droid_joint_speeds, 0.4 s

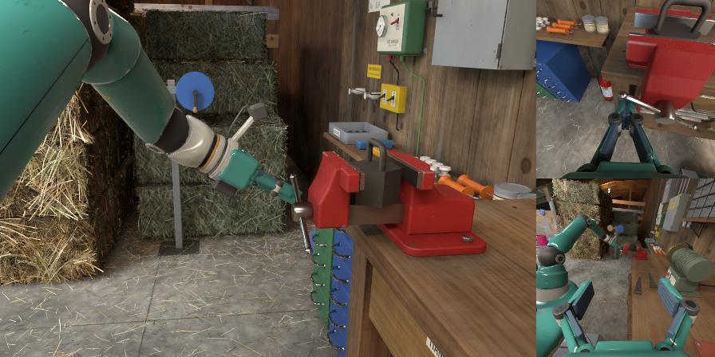R joints 12 19 103 62 89 48, 444 -108 1146, -4 100 -7, 99 5 13, 96. L joints 77 35 70 69 55 67, 375 761 934, 85 12 -51, 14 -99 0, 0. Torso joints 504. Camera 240 64 1167, 13 95 -28, 99 -13 1

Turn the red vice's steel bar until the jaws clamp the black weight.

[0.00, 0.00, 0.00, 0.00, 0.00, 0.00, 0.00, -0.14, -0.66, 0.85, 0.14, -0.19, -0.17, 1.00, 0.000]
